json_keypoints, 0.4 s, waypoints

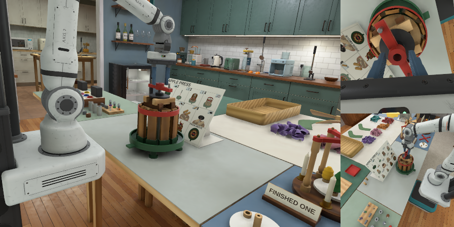R 440 -27 294, 0 0 -100, -94 35 0, 44. Base. Camera -151 -797 428, 63 73 -26, 77 -63 7
{"arm": {"points": [439.7, -26.8, 414.5, 469.7, -37.7, 294.4, 409.6, -15.3, 294.5]}, "base": [0.0, 0.0, 0.000]}

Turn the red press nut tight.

{"arm": {"points": [419.7, -35.7, 431.6, 431.0, -39.7, 311.6, 408.4, -31.3, 311.6]}, "base": [0.3, 0.0, 0.000]}
